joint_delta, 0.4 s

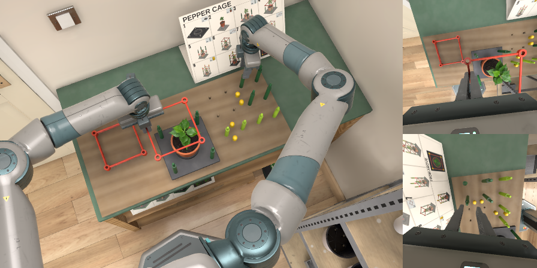R joints 72 67 -93 72 -90 69 -60, 576 -625 177, 0 1 -100, -91 42 1, 38. L joints 92 -11 -107 78 96 -74 77, 535 -199 281, 0 1 -100, -17 -98 0, 5. Torso joints 910. Base. Camera 114 -140 1428, 26 -16 -95, -54 -84 0

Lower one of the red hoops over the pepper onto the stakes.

R486483497463501481482500 L437440462423468536497495 B500500500
